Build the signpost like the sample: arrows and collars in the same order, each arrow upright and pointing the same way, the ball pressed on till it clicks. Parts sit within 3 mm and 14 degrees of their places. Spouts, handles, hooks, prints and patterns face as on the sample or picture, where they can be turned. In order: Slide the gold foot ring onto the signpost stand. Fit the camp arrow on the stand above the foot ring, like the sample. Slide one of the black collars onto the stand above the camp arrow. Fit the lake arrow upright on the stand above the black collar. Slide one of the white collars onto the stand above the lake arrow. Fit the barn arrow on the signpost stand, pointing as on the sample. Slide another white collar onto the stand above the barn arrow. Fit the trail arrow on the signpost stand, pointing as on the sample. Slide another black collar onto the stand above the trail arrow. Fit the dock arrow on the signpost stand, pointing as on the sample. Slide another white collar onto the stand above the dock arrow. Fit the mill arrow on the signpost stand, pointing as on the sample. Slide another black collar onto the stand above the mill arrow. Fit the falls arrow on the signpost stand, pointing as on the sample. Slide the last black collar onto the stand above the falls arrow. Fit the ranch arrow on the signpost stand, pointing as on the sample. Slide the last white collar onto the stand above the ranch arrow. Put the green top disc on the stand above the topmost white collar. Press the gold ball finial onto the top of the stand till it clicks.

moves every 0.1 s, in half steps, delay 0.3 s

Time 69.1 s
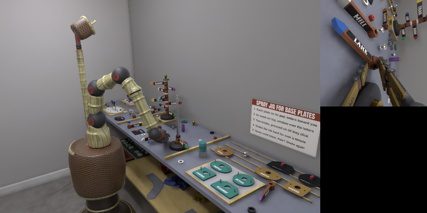C517 R502687651524549584533415541030e436564618

R499498502
hold
R499498504
R498498506
hold
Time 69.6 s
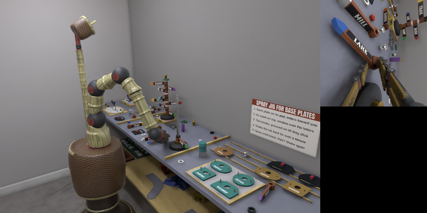C517 R502687651524550583533415541030e436564618

hold
hold
R497496501500500500510
R497496501500500500507
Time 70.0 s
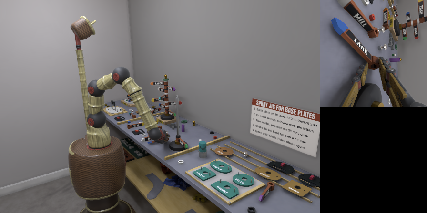C517 R502687652524550583533415541030e436564619

hold
hold
hold
hold
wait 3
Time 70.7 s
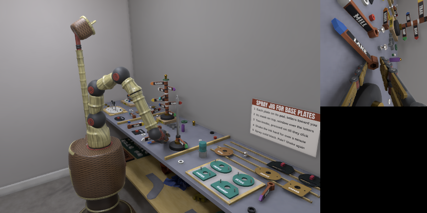C517 R502687652524550583533415541037e436564619

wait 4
R496496499
hold
hold
hold
R497494497
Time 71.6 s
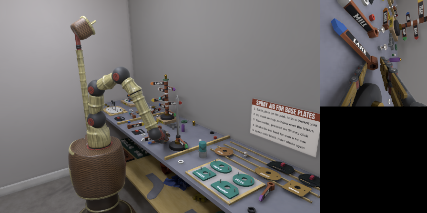C517 R502687652524550583533415541038e436564618

R495490490
R493486483
R491484482
R493482483
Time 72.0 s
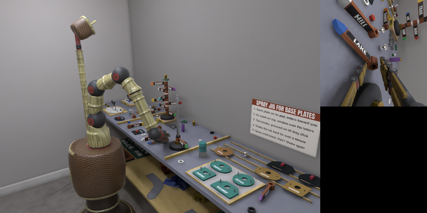C517 R502686651524550583533415541038e436564618

R493478483
R493462483
R493450483
R494454486
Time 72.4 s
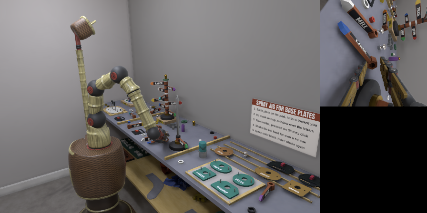C517 R501684647524550583533415541038e434563617

R497468491
hold
R497494501
hold
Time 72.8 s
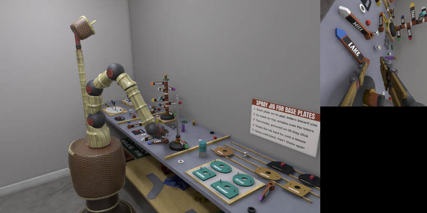C517 R499675644524550583533415541038e428557618

hold
R497482501497500501500
R497468503495498503500
R498466506486496504500
R498474508477492505500
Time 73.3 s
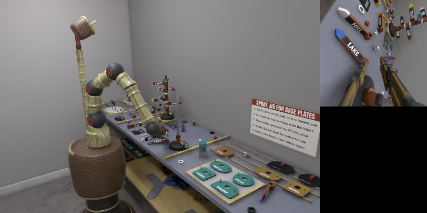C517 R499674644524550583533415541038e427557619

R499482510473490506500
R499488510471490506500
R499492510469490505500
R499490510470488503500
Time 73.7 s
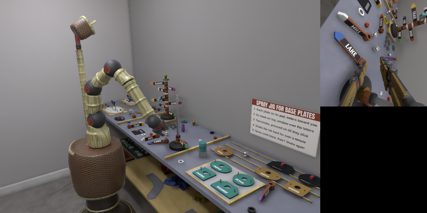C517 R499669645519560578534422552038e422551625

R497488510468488501500
R498488508469488499500
R500488508470486497500
R500490508470486497500
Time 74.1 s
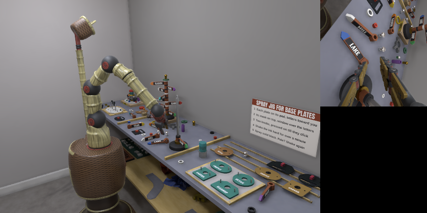C517 R500667647511576564532437571038e417546632

R500490508468486494500
R499490510469484492500
R499488510469484490500
R500488508470484489500
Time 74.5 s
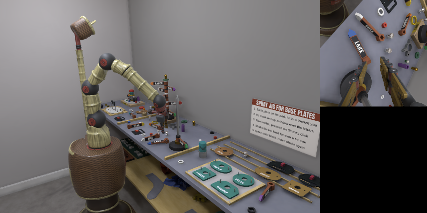C517 R500666648507588548525452584038e413544637

R500488506471482487500
R500490506471482487500
R500494508471482487500
R500502508473482485500
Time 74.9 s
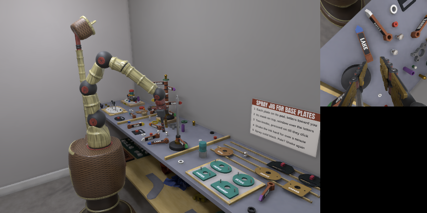C517 R500664650509596528512472595038e407541642

R500520506479482487500
R499538504487486489500
R500538500492494493500
R498526499497498497500
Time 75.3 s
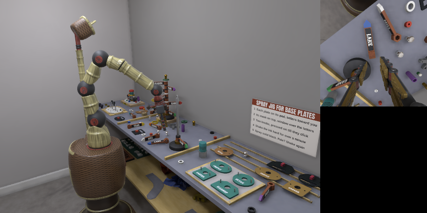C517 R500664652516598508497492600038e401540645

R498510499
hold
hold
hold
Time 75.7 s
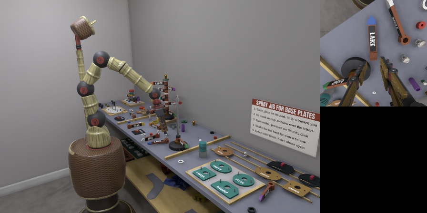C517 R501672653521598502490500600037e403541646

hold
R499498497
R499498496
hold
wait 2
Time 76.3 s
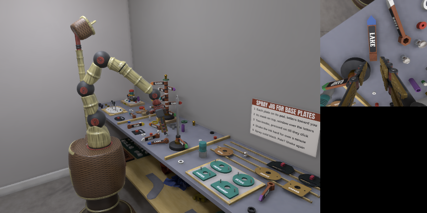C517 R500672652521598502490500600038e403541646

R500508500
R502522501
R504534499
R503538499
R503532499
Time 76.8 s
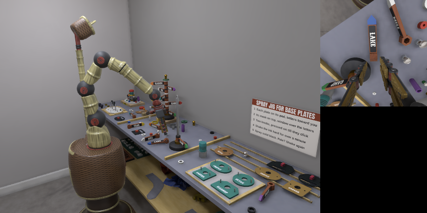C517 R501673652521598502490500600038e404541646

R500526500
R500520500
R498516499
hold
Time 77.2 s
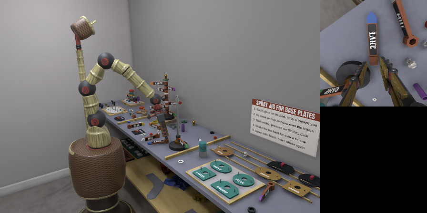C517 R502682652521598502490500600037e410544646

R498500499
hold
R498496499500500500478
hold
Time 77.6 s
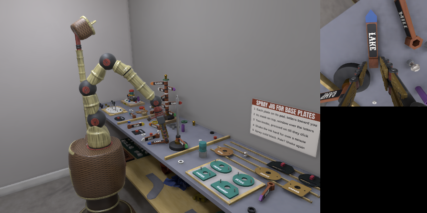C517 R502684653521598502490500600037e412545646

hold
R499498497
hold
hold
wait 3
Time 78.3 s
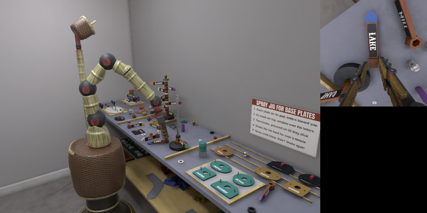C517 R502684652521598502490500600027e412545646

hold
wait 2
R498484499504500501500
R498472499508500500500
R499472497520504502500
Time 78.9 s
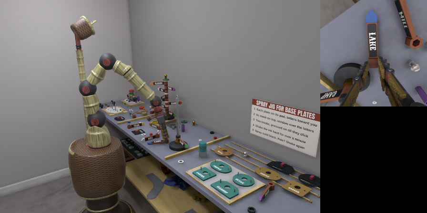C517 R502684652521598502490500600026e412545646

R497484495530506503500
R498494493535506503500
R498500493537506501500
R499500496537506501500
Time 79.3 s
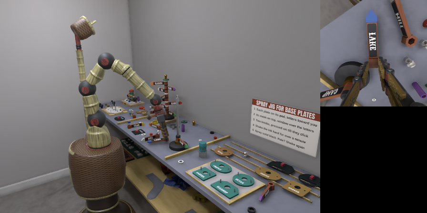C517 R502680652520597512492490599026e410544644

R499500496537506501500
R499500496537506501500
R497500495538506499500
R497500495538506499500
